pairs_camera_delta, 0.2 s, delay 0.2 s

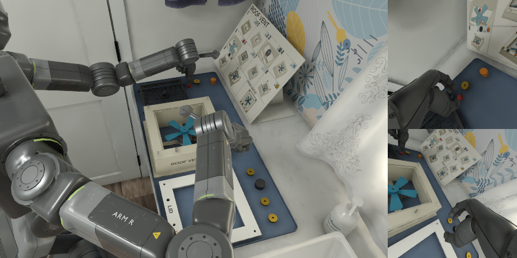R 98 66 864, -2 67 74, 67 -54 51, 38, tips 15 20 124, 24 73 125, 6 73 125, -10 40 66, -22 40 59. L -18 -208 1243, -2 68 73, 7 73 -68, 21, tips 16 -30 123, 23 -65 125, 7 -67 125, -10 -40 65, -21 -39 59. Base. Camera 822, 2 -68 -74

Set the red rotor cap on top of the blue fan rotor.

R: position x=+49 y=+41 z=-43 rotation rx=-0.9 ry=+6.9 rz=+7.8 grip=+1 thumb thumb_x=+0 thumb_y=+1 thumb_z=+0 index index_x=+0 index_y=+0 index_z=+0 middle middle_x=+0 middle_y=+0 middle_z=+0 ring ring_x=+0 ring_y=+0 ring_z=+0 little little_x=+0 little_y=-1 little_z=+1 | L: position x=+1 y=+1 z=+0 rotation rx=+0.0 ry=-0.1 rz=+0.1 grip=+7 thumb thumb_x=-1 thumb_y=+5 thumb_z=+1 index index_x=+0 index_y=-3 index_z=+1 middle middle_x=+0 middle_y=-2 middle_z=+1 ring ring_x=+0 ring_y=+0 ring_z=+1 little little_x=+0 little_y=+0 little_z=+1 | base forward=+0 left=+0 turn_left=+0.0
